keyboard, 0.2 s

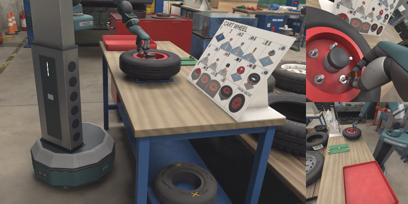R -40 333 1420, -2 100 -2, 78 0 -62, 4, tips 15 34 124, 15 61 125, 6 45 62. Base. Camera 1261, 2 39 92, 100 -5 0

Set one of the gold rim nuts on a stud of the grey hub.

> f8 s1 x4
